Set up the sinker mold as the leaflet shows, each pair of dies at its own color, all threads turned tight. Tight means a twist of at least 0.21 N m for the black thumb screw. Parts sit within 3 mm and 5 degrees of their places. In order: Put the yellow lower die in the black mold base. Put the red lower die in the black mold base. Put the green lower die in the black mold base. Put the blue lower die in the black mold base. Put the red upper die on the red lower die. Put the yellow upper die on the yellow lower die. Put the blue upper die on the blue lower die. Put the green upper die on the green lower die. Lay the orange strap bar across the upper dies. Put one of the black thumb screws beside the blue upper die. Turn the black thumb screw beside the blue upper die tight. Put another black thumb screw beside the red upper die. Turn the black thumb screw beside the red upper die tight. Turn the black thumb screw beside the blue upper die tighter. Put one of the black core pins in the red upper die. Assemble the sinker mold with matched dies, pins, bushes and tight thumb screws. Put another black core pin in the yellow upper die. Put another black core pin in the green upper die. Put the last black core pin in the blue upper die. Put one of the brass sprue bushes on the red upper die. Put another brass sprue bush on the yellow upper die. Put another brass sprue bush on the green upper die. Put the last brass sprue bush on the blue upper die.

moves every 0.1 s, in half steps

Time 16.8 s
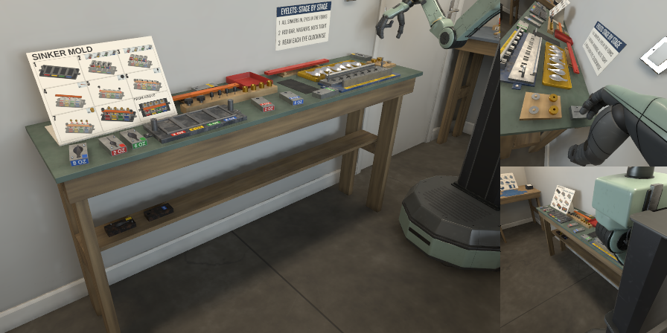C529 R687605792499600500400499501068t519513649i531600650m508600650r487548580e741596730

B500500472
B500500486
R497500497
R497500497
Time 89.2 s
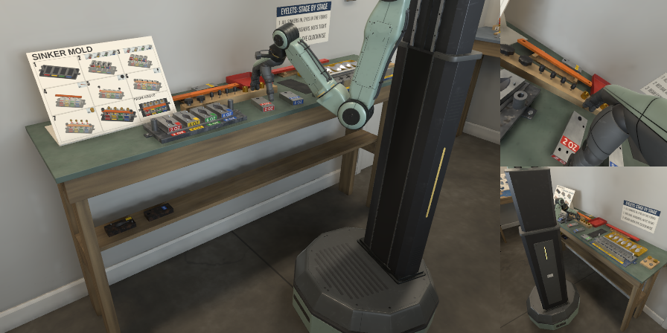C529 R513623617499600501458499591115t519487647i531624650m508626650r487548580e588620557

hold
hold
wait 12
R500520500
R501538502500498500500
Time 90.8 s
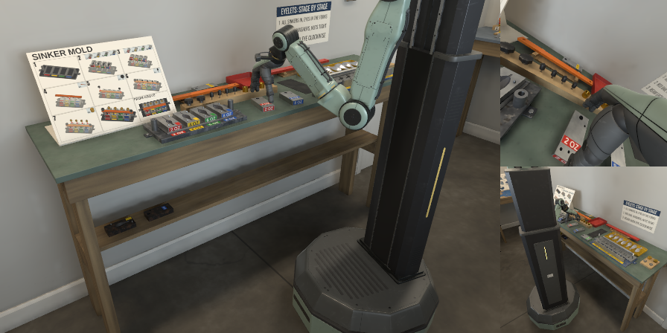C529 R513626617499600501458499591115t519487647i531624650m508626650r487548580e589620557

R501542502
R500536500
R500526500
R502516499
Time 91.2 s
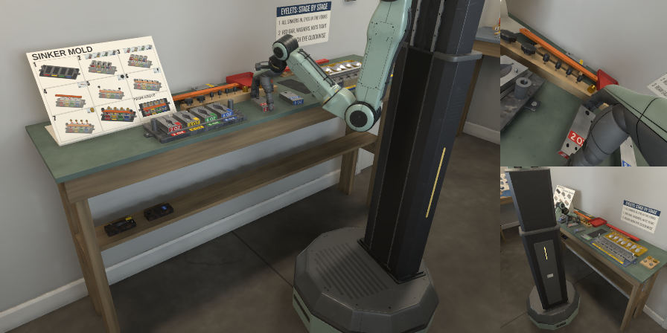C529 R513633617499600501458499591115t519487647i531624650m508626650r487548580e593621554

hold
R500502500
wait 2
Rt500507501i500499500m500498499
Rt500510501i500495500m500495499
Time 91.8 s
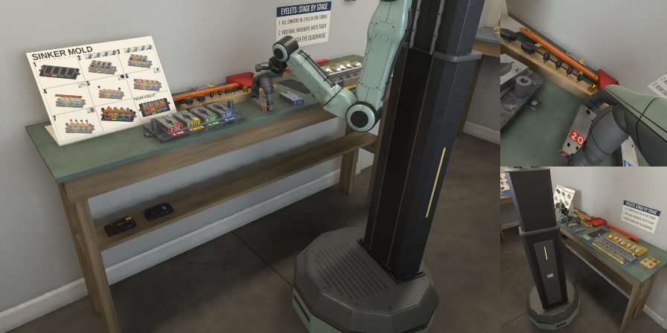C529 R513633617499600501458498591115t519489648i531624650m508625650r487548580e594621554

Rt500512501i500494501m500492500
Rt500505500i500503499m500490500
Rt500501501m500489501
Rt500509501i500499500m500498500
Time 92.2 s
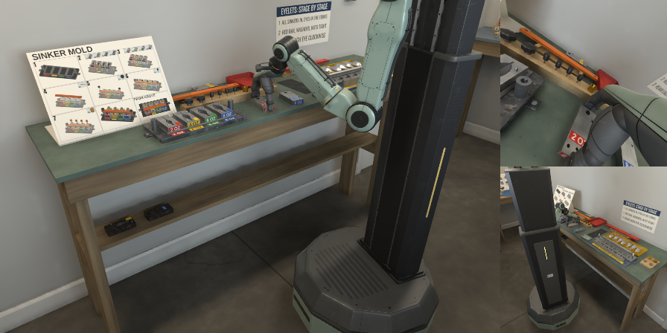C529 R513633617499600501458498591107t520493648i530622650m508617650r487548580e594621553

Rt500524502i500491502m500492500r500500497
Rt501540501i499487503m500486500r500500496
Rt502544499i499484503m500482499
Rr500500496
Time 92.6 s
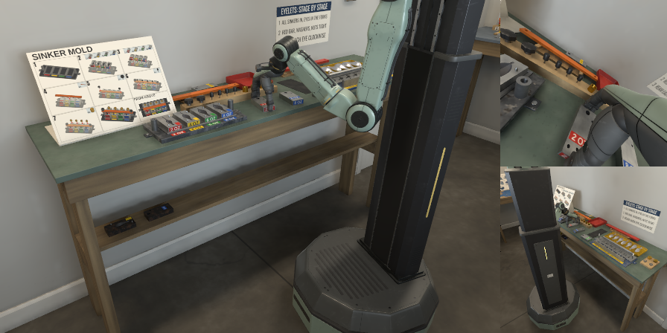C529 R513633617499600501458498591103t519496648i530619651m508617650r487548576e594621554

hold
Rt502540499i499483503m499480500r500500497
R500500500502500499500r500501497
hold
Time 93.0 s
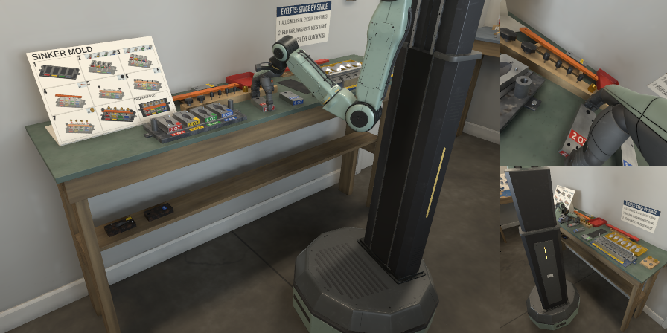C529 R513633617499600501458499591103t520498649i530620651m508618649r487549573e594621554

Rr500501497
R500496500
R500476500r500501497
R495452498
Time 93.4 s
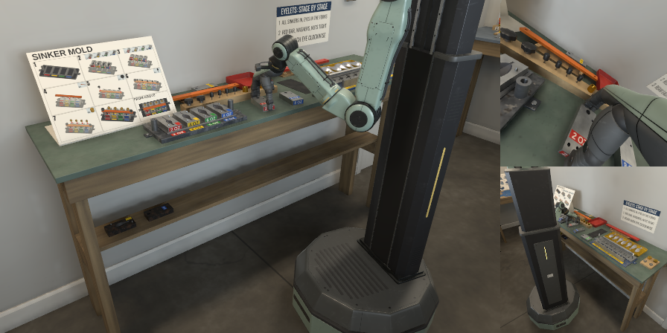C529 R513631617500600501458499591103t520498649i530620651m508618650r487550569e593621554

R476434485500498500500
R456430470500496500500t501539499r500501499
R433450453500496500500
R417476443500494500500
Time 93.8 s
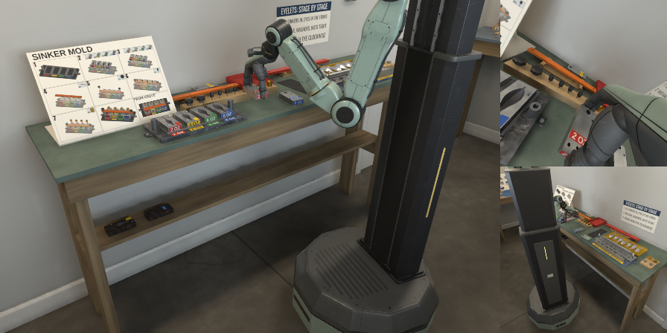C529 R504618611499600502456498590103t519498649i530620651m508618650r487551568e580619559

R411488439500494500500
R411490439498494501500
R411490439498494501500
R411492439498494501500
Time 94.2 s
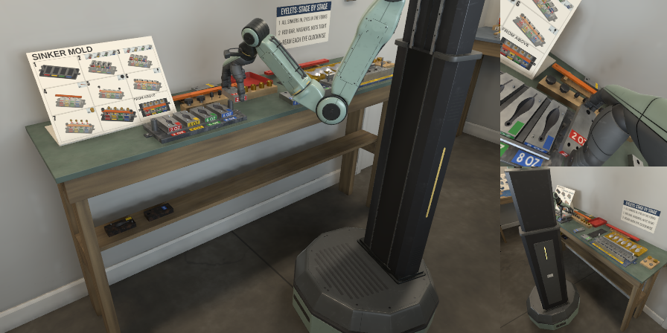C529 R486617599500600502452498588103t519498649i530620651m508618650r487551567e566615557

R411492439499492503500
R413490438501494502500
R413490438501494502500
R411490439499494503500
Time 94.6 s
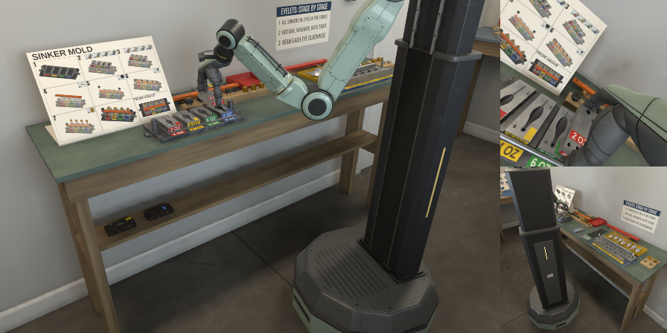C529 R464615584500600502448498585103t519498649i530620651m508618650r487551567e552609553

R412492441498494501500
R412492441498492501500
R412490441499492503500
R415490442499494503500
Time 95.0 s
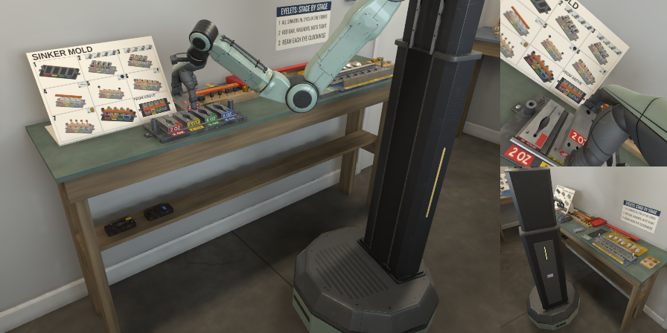C529 R444614570500600502444499583103t519498649i530620651m508618650r487551567e539601548

R430496451499496503500
R447504465499496503500
R470512483
R490514493
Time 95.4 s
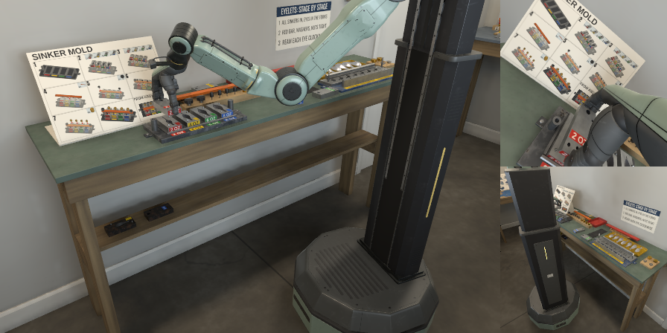C529 R432614562500600501442499581103t520498649i530620651m508618650r487551567e531594545

R500510500
R501506502
hold
hold
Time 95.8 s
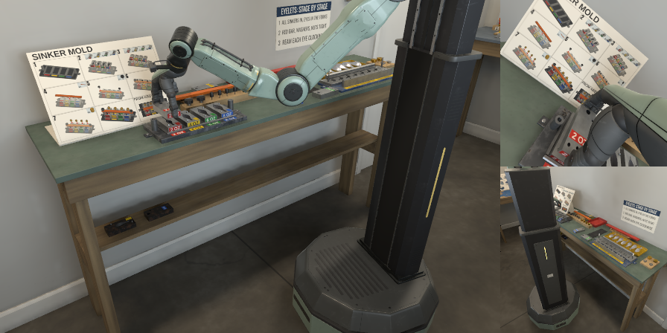C529 R431617561499600501441499581103t519498649i530620651m508618650r487551567e532595545

hold
hold
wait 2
R500508500
R500520500t500539499m500479500
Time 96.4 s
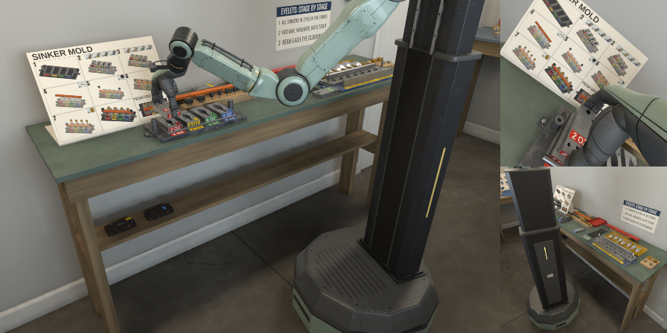C529 R431618562499600501441499581103t519498649i530620651m508618650r487551567e532595545

R502524499501500497500
R499520498
R499514498
R502510499
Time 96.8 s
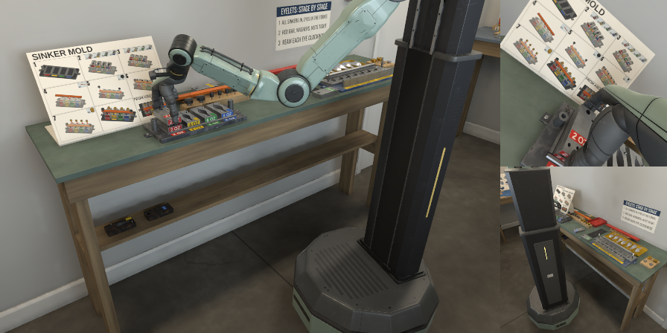C529 R431622561500600501441499581103t519498649i530620651m509619650r487551567e533596545

R503508501
R500506500
R500504500
hold
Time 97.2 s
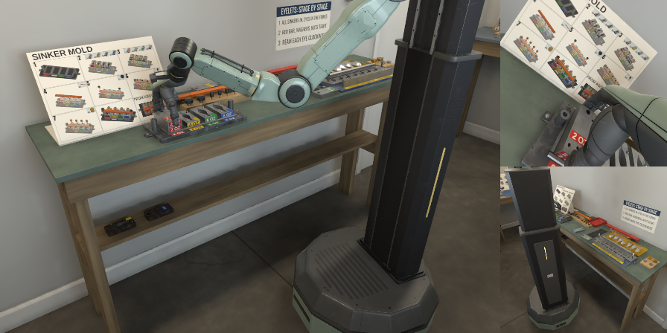C529 R431624561500600501441499581103t519498649i530620651m509619650r487551567e533596545

hold
Rt500519501i500491502m500489500
R500498500t500499500i500499500m500499500
Ri500501500m500501500
hold
Rt500501500i500501500m500501500
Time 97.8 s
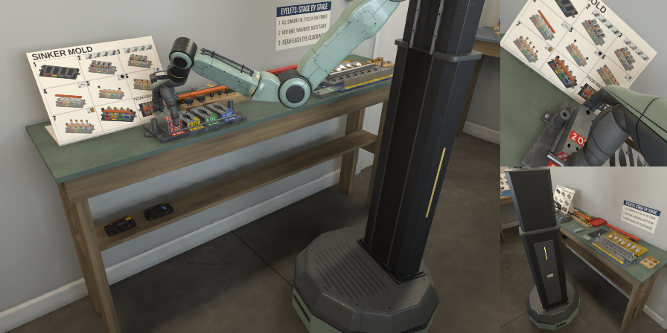C529 R431624561500600502441499581107t518495648i531622650m509620650r487551567e533596545

R500494500i500501500m500501500
R502476499t500497500m500505500r500500501
R506456499499498498500t501492499i500501499m500506500r500498506
R532456499501486497500t501491499i500503499m500504500r500499506
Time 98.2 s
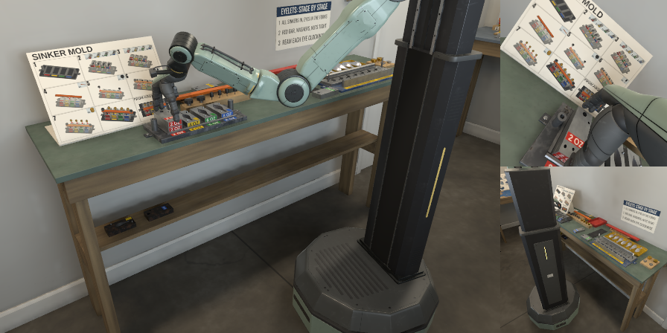C529 R432619561500600501441499581113t518491648i530621650m509625650r487551569e532595545

R561468499503472497500t501495499r500499506
R577484511505460496500r500499506
R581496529505452496500r500499506
R567504557505448496500t500501500r500499504
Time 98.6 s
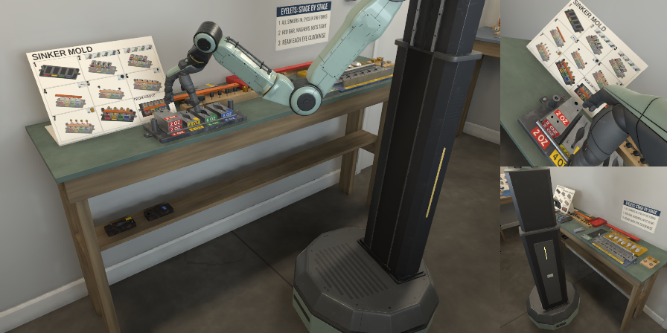C529 R447614564501600505420498561115t519486647i531623650m509626650r487549578e545605548

R545506585505448498500
R527506600505454498500
R514504604506458499500
R507504604506462499500
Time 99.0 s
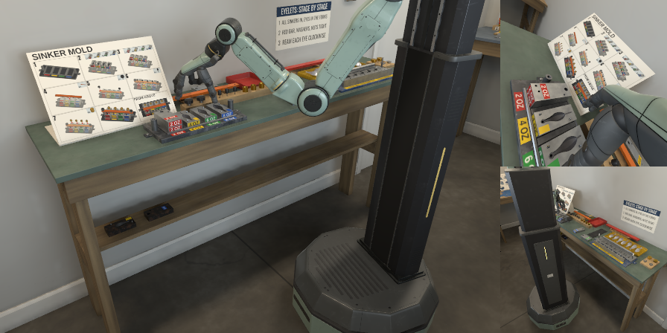C529 R454615585500599510404497527115t519487647i530623650m509626650r487549579e553609560

R503504604506464499500
R498504604504464500500
R497502605504466500500
R499502606505466502500
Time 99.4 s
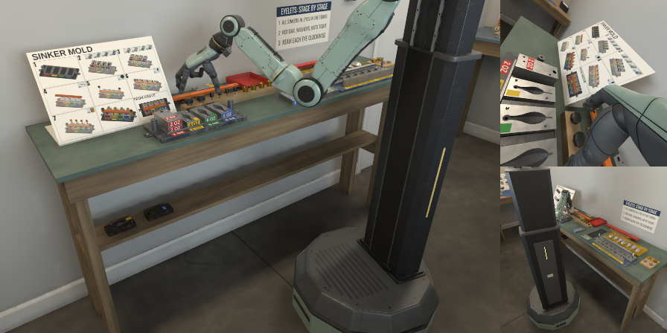C529 R454616608497599513400497499115t519487647i530623650m509626650r487549579e551605574

R498502604505466502500
R498502604505466502500
R498502604505466502500
R498502602506468499500
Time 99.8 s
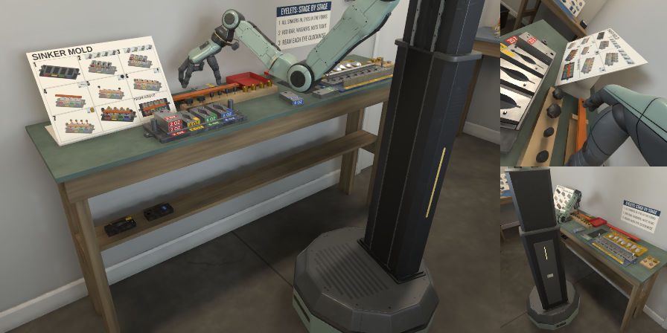C529 R453617632492598515404496472115t519487647i530623650m509626650r487549579e548597590

R499502601506468499500
R499502590505470502500
R500500577503474503500
R499500571504476500500
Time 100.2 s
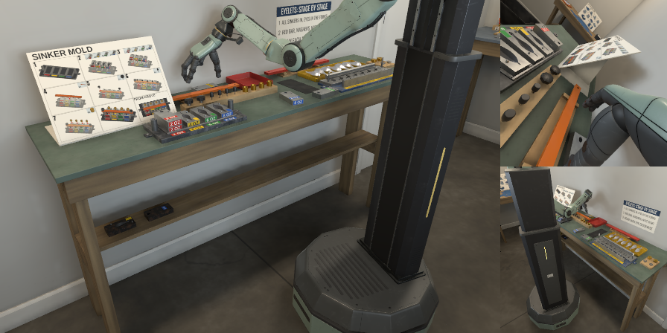C529 R453617650488598516412497453115t519487647i530624650m509626650r487549579e543584605

R498506564504480500500
R499516555503482501500
R501520537503488501500
R500518515503496501500
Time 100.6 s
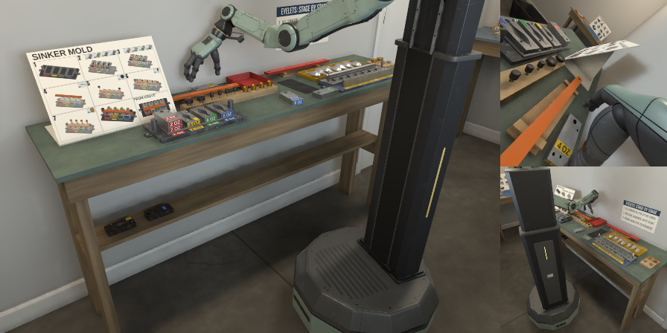C529 R452620664485598516421498439115t519487647i530624650m509626650r487549579e540570615

R501516502
hold
R500502500
hold
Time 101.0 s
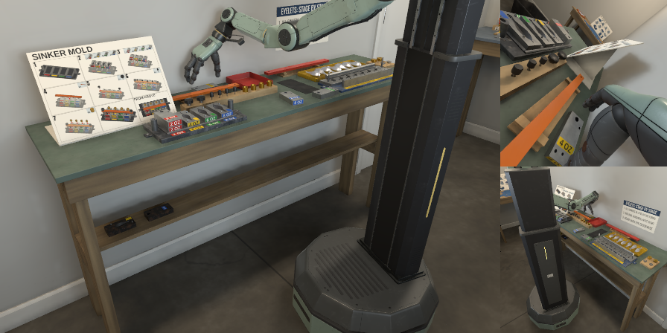C529 R452622665485597517421498439115t519487647i530624650m509626650r487549579e540570615

hold
hold
hold
hold
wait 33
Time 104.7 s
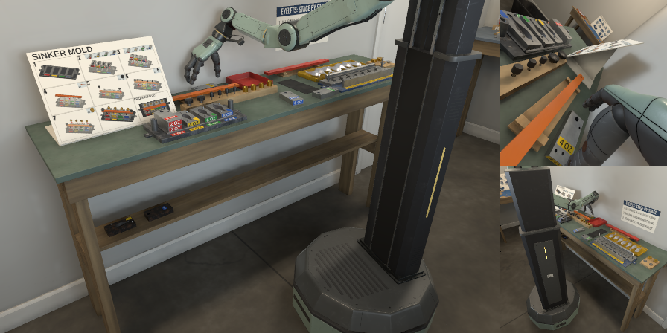C529 R452622665485597517421498439115t519487647i530624650m509626650r487549579e540570615

R502520504
R503538507
R502542505
R500534504
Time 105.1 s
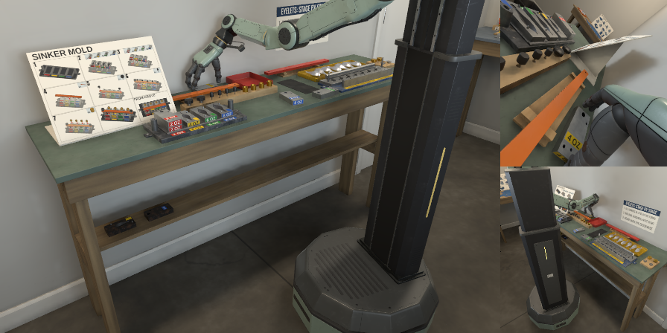C529 R453630666485597517421498439115t519487647i530624650m509626650r487549579e540569616

R500524500
R500514500
R501508497
hold
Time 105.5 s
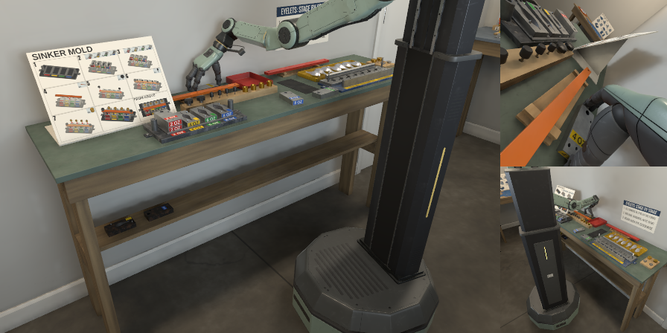C529 R453633666485597517421498439115t519487647i530624650m509626650r487549579e540569616

hold
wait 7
Rt500507501i500499500m499498500
Rt500511501i500495500m499494500
Rt500513501m500491500
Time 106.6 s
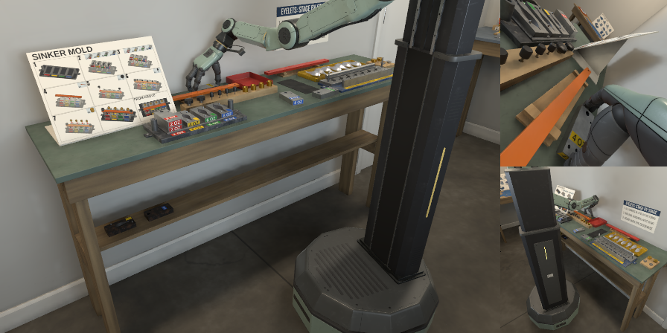C529 R453633666485597517421498439110t519493648i530621651m508624650r487549579e540569616

Rt500503501i500503499m500490500
Rm500490500
Rt500511501i501500500m500498500
Rt501527502i500493502m500493501r500500498
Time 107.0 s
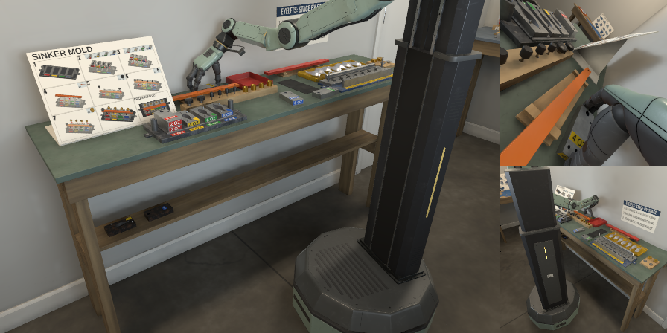C529 R453633666485597517421498439106t519494648i530621651m508617650r487548579e540569616

Rt501541500i500486503m500486500r500500496
Rt502542499i499482504m500481500
Rr500500496
Rm499480500r500500497
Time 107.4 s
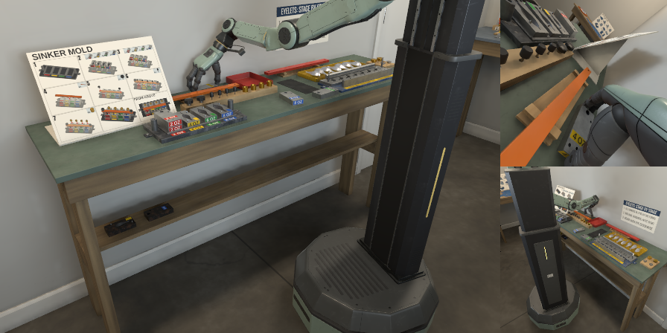C529 R453633666485597517421498439103t519498649i531621651m508618650r487549574e540569616

Rr500500497
Rm499479499r500501497
hold
Rr500501497
R500502500
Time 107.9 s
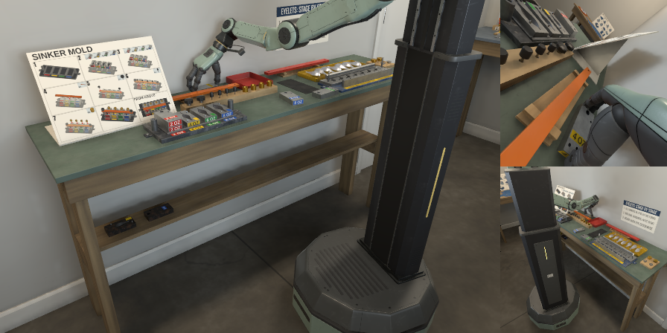C529 R453633666485597517421498439103t519498649i530621651m508618650r487550571e540569616

Rr500501497
R501502502
hold
Rr499501499
hold
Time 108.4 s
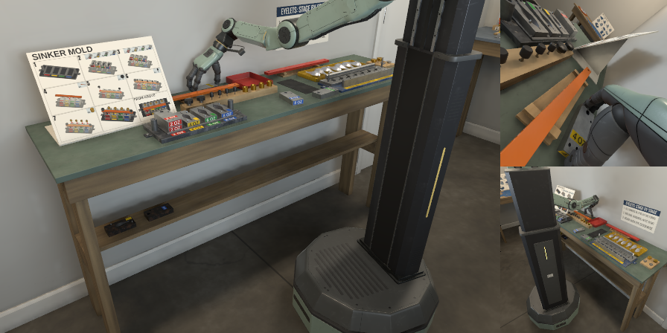C529 R453633666485597517421498439103t519498649i530621651m508618650r486551567e540569616

R499490498
R501466497
R500450491500504500500
R501452478500508500500
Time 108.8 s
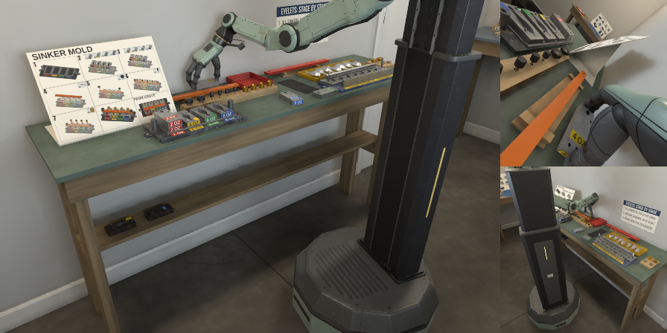C529 R453627666485597517420498440103t520498649i530621651m508618650r486551567e541571615

R500460467500512500500
R500462465500514500500
R500472456500518500500
R502484440500524500500
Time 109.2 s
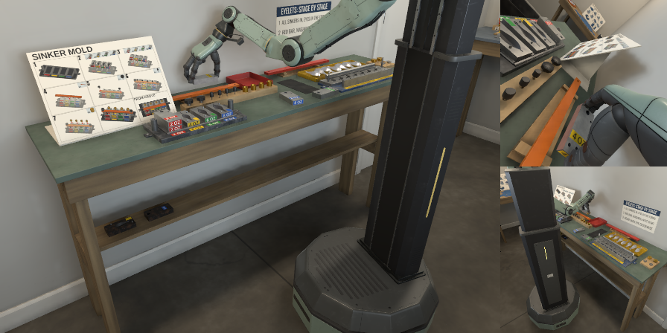C529 R453619656488597519412499452103t520498649i530621651m508618650r486551567e543582607

R503492433500528500500
R501490425500530500500
R501490414500534500500t500539499i499481504
R502490407500538500500
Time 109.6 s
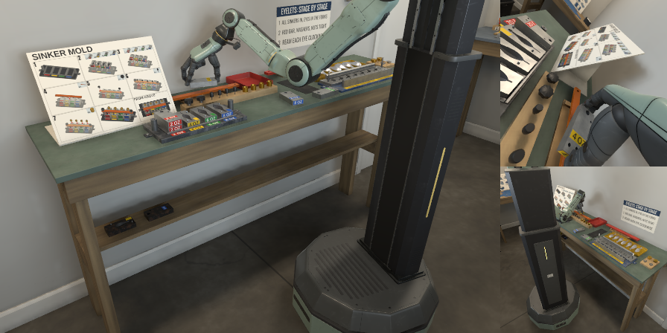C529 R454617638493597522403498476103t519497649i530621651m508618650r486551567e547596592

R501490399500542500500
R498490393500546500500
R496490392500548500500
R492488394499550498500
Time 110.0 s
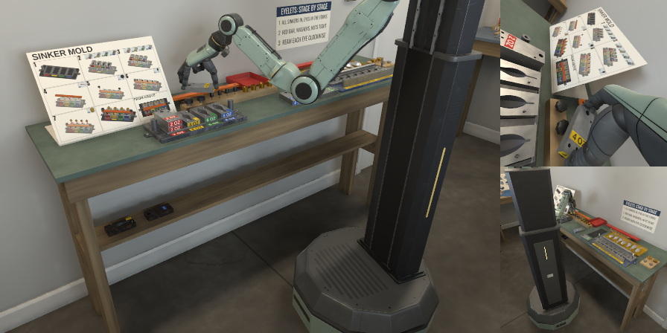C529 R454615615501597523401498512103t519497649i530620651m508618650r486551567e550605575

R487488394499552498500
R483488394500554500500
R478488398500554500500
R475486401500556500500
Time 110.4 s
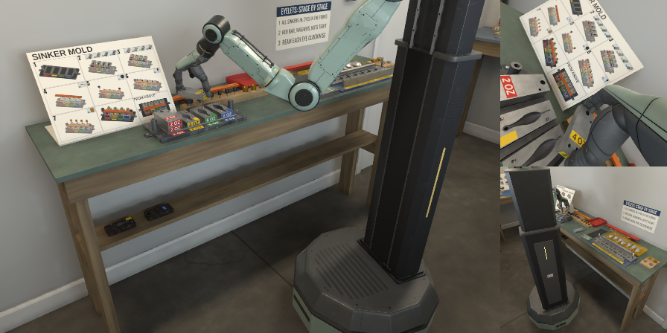C529 R450613591510597520414498552103t519497649i530620651m508618650r486551567e545605560

R474486404500556500500
R477490410500552500500
R481502428500542500500
R487512451499528498500
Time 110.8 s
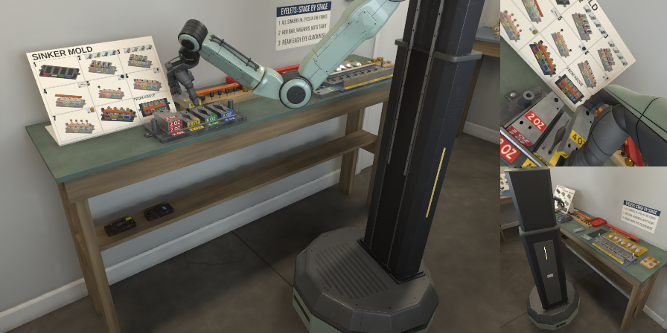C529 R446613573516597516438498579103t519497649i530620651m508618650r486551567e535598547

R494518476499514498500
R498516495
R501510502
R501504502
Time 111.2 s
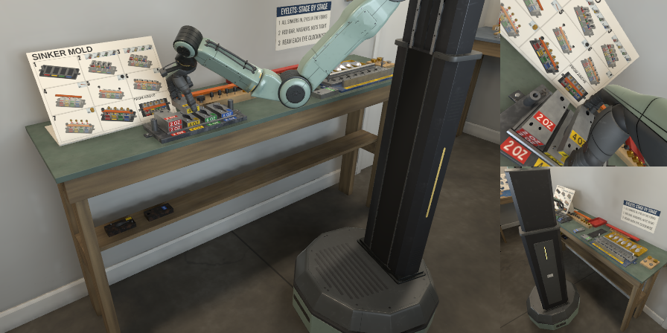C529 R445616572518597515442498581103t519497649i530620651m508618650r486551567e534597546

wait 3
Rt502540499
hold
hold
R502508499499500503500
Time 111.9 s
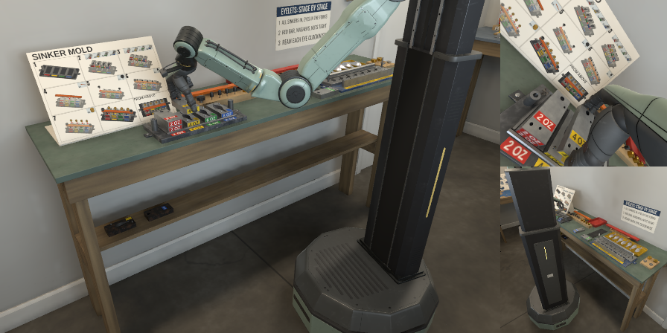C529 R445616572517597515441498581103t519497649i530620651m508618650r486551567e534597546

R502520499497502503500
R500522500
R500520500499500503500
R500516500
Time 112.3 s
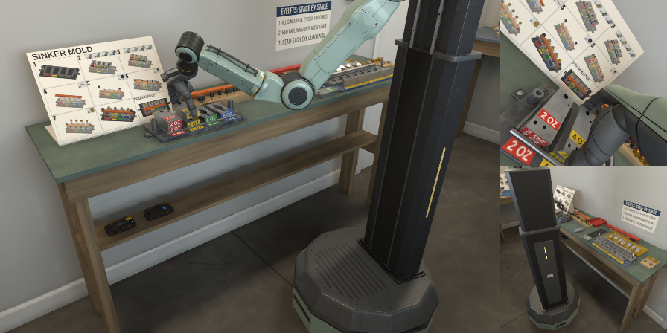C529 R445621571516598513442498581103t519497649i530620651m508618650r486551567e536599546

R500510500
R500506500
R502506499
R502504499
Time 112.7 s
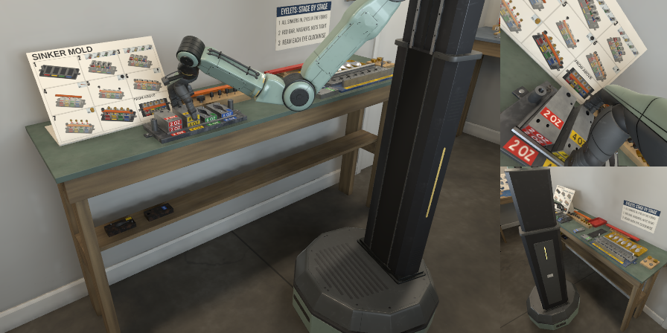C529 R445623571515598513442498581103t519497649i530620651m508618650r486551567e537599546

R500500500
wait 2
Rt501520501i499491502m500490500
Rt501500500i500501500m500499500
Rt500499500m500501500
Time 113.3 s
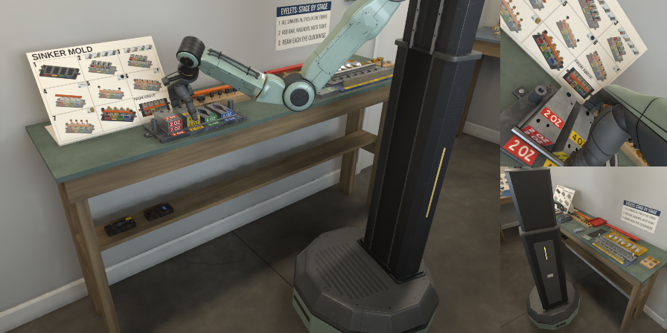C529 R445624572515598513442498581106t519494648i530621651m508618650r486551567e537599546

hold
Rt500501500i500501499m500501500
R502496499t500501500m500501500
R502478499t500497500i500502499m500505500r500500501
R504460505t500493499i501504499m500506500r500498506
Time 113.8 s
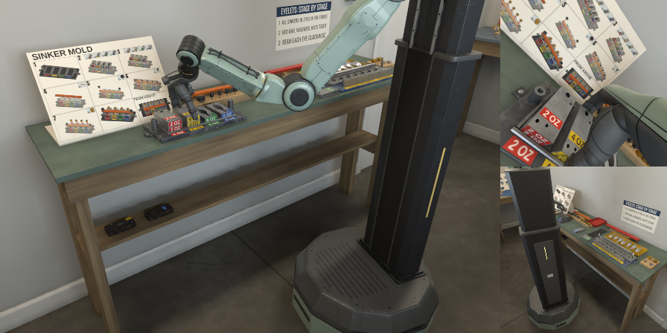C529 R445622572515598513442498581108t519493648i530619651m508621650r486551567e537599546

R525456526t501493499i501506498r501497508
R547464551r501497508
R559474563t500499500i500503499r501499506
R563480568r500500504
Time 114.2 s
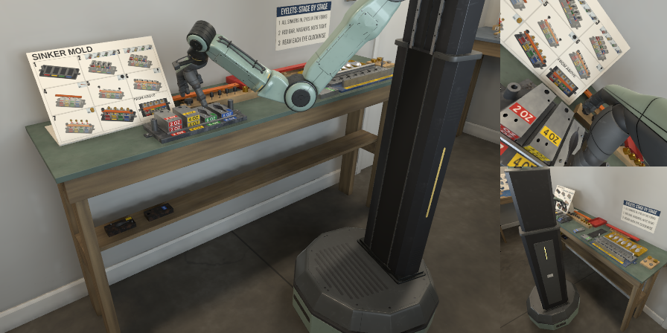C529 R454614581514598513442498581115t520486647i531622650m508625650r487548577e540602550

R562482569r500500503
R562482569
R563480568r500500501
R561480567
